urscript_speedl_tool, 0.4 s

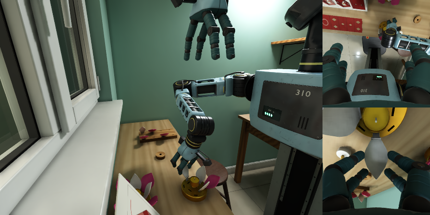R 75 414 518, -24 93 27, -74 0 -67, 37, tips 19 -27 131, 19 27 131, -19 23 131, -19 -23 130. L 110 -13 391, 0 100 0, -29 0 96, 112, tips 19 66 131, 19 -66 131, -19 -66 131, -19 66 131. Base. Camera 498, -1 30 95, 100 3 0

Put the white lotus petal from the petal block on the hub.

speedl(in_tool([0.019, 0.001, 0.000, 0.01, -0.03, 0.00]), a=5) # right
rq_move(204) # right
set_thumb([0.000, 0.000, 0.000]) # right
set_index([0.000, 0.000, 0.000]) # right
set_middle([0.000, 0.000, 0.000]) # right
set_ring([0.000, 0.000, 0.000]) # right
speedl(in_tool([0.000, 0.000, 0.000, 0.00, 0.00, 0.00]), a=5) # left
rq_move(0) # left
set_thumb([0.000, 0.000, 0.000]) # left
set_index([0.000, 0.000, 0.000]) # left
set_middle([0.000, 0.000, 0.000]) # left
set_ring([0.000, 0.000, 0.000]) # left
set_base([0.000, 0.000, 0.000])
